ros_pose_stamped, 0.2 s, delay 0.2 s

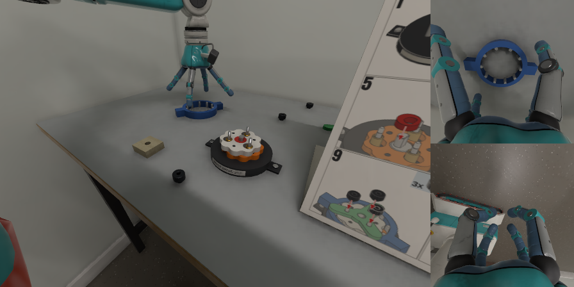R -155 -411 450, -2 0 -100, -89 45 1, 30, tips 0 -22 123, 21 0 123, 0 22 123, -21 0 123. L 509 355 876, -1 0 -100, -94 -33 1, 126, tips 0 72 123, 96 0 109, 0 -72 123, -96 0 109. Base. Head 34 34. Camera 150 50 1021, 68 47 -57, 56 -83 0
right_pose: {position: {x: -0.1547, y: -0.4114, z: 0.4505}, orientation: {x: 0.526, y: -0.850, z: -0.004, w: 0.006}}
right_gripper: {position: 0.0300}
right_thumb: {thumb_x: 0.0000, thumb_y: -0.0219, thumb_z: 0.1233}
right_index: {index_x: 0.0211, index_y: 0.0000, index_z: 0.1229}
right_middle: {middle_x: 0.0000, middle_y: 0.0215, middle_z: 0.1230}
right_ring: {ring_x: -0.0211, ring_y: 0.0000, ring_z: 0.1229}
left_pose: {position: {x: 0.5094, y: 0.3552, z: 0.8761}, orientation: {x: 0.816, y: -0.578, z: -0.006, w: 0.004}}
left_gripper: {position: 0.1261}
left_thumb: {thumb_x: 0.0000, thumb_y: 0.0715, thumb_z: 0.1232}
left_index: {index_x: 0.0961, index_y: 0.0000, index_z: 0.1087}
left_middle: {middle_x: 0.0000, middle_y: -0.0716, middle_z: 0.1230}
left_ring: {ring_x: -0.0962, ring_y: 0.0000, ring_z: 0.1086}
base: {forward: 0.0000, left: 0.0000, turn_left: 0.000}
head: {pan: 0.600, tilt: 0.601}

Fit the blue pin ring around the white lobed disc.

right_pose: {position: {x: -0.1546, y: -0.4115, z: 0.4504}, orientation: {x: 0.526, y: -0.850, z: -0.004, w: 0.007}}
right_thumb: {thumb_x: 0.0000, thumb_y: -0.0220, thumb_z: 0.1233}
right_index: {index_x: 0.0214, index_y: 0.0000, index_z: 0.1233}
right_middle: {middle_x: 0.0000, middle_y: 0.0214, middle_z: 0.1237}
right_ring: {ring_x: -0.0214, ring_y: 0.0000, ring_z: 0.1233}
left_pose: {position: {x: 0.5107, y: 0.3561, z: 0.8560}, orientation: {x: 0.816, y: -0.578, z: -0.005, w: 0.001}}
left_thumb: {thumb_x: 0.0000, thumb_y: 0.0711, thumb_z: 0.1230}
left_index: {index_x: 0.0961, index_y: 0.0000, index_z: 0.1088}
left_middle: {middle_x: 0.0000, middle_y: -0.0706, middle_z: 0.1230}
left_ring: {ring_x: -0.0962, ring_y: 0.0000, ring_z: 0.1089}
head: {pan: 0.598, tilt: 0.601}
